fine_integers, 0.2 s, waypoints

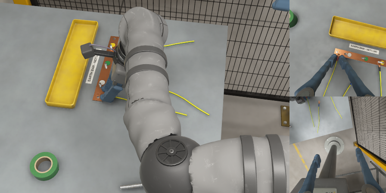R 327 -94 294, 0 0 -100, 17 -99 0, 124. L 641 131 17, 36 13 -92, 33 -95 -1, 10. Camera 323 575 807, 24 -50 -83, -91 -41 -2
32687,-9417,29353,31305,2620,3,12400,64111,13051,1664,-29741,-4951,-5875,1000

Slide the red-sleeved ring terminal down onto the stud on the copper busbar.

32688,-9415,29355,31305,2621,3,12400,64332,13169,1663,-29743,-4947,-5875,1000
